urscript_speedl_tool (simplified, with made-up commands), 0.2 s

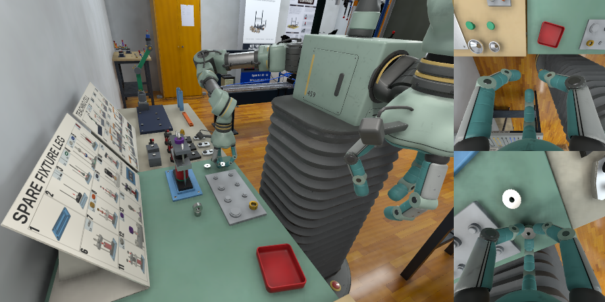R 1 487 720, 0 100 0, 62 0 78, 18, tips 0 -18 146, 15 7 145, -15 8 146. L 231 203 230, 0 100 1, -79 0 61, 36, tips 0 26 146, 22 -13 147, -22 -13 147. Base. Camera 505, 2 51 86, 100 -4 0

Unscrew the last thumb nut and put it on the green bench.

right: speedl(in_tool([0.000, 0.000, 0.000, 0.00, 0.00, 0.00]), a=5)
right: rq_move(249)
right: set_thumb([0.000, -0.032, 0.015])
right: set_index([0.039, 0.025, 0.027])
right: set_middle([-0.042, 0.023, 0.027])
left: speedl(in_tool([0.000, 0.000, 0.000, 0.00, 0.00, 0.00]), a=5)
left: rq_move(190)
left: set_thumb([0.000, 0.000, 0.000])
left: set_index([0.000, 0.000, 0.000])
left: set_middle([0.000, 0.000, 0.000])
set_base([0.000, 0.000, 0.00])
